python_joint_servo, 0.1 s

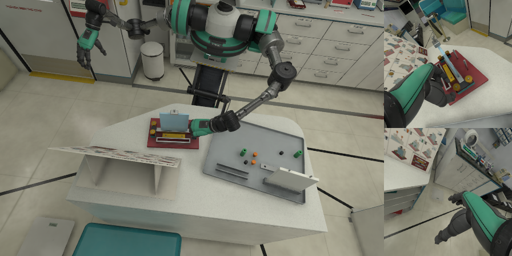R joints 4 59 41 110 60 -99 7, 399 -521 221, -1 0 -100, 98 -20 -1, 96, tips 15 -12 123, 21 106 124, 4 106 125, -13 107 122, -28 104 102. L joints 90 26 -91 62 125 -67 -51, 553 32 98, -19 -7 -98, -14 99 -5, 17, tips 16 -24 124, 15 -69 125, 6 -43 73, -10 -40 63, -21 -38 57. Torso joints 288. Base. Camera 1055 84 868, -55 -9 -83, -27 96 8
right.servo_j([0.074, 1.031, 0.716, 1.927, 1.047, -1.721, 0.122])
right.gripper.move(0.096)
right.move_thumb(0.015, -0.012, 0.123)
right.move_index(0.021, 0.106, 0.124)
right.move_middle(0.004, 0.106, 0.125)
right.move_ring(-0.013, 0.107, 0.122)
right.move_little(-0.028, 0.104, 0.102)
left.servo_j([1.570, 0.447, -1.581, 1.076, 2.189, -1.172, -0.895])
left.gripper.move(0.017)
left.move_thumb(0.016, -0.024, 0.124)
left.move_index(0.015, -0.069, 0.125)
left.move_middle(0.006, -0.043, 0.073)
left.move_ring(-0.010, -0.040, 0.063)
left.move_little(-0.021, -0.038, 0.057)
torso.move(0.288)
base.move(0.000, 0.000, 0.000)

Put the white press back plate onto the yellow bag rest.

right.servo_j([0.074, 1.031, 0.717, 1.926, 1.048, -1.721, 0.121])
left.servo_j([1.577, 0.460, -1.579, 1.089, 2.185, -1.168, -0.877])
left.move_thumb(0.015, -0.024, 0.124)
left.move_middle(0.006, -0.044, 0.073)
left.move_ring(-0.010, -0.039, 0.065)
left.move_little(-0.021, -0.038, 0.058)
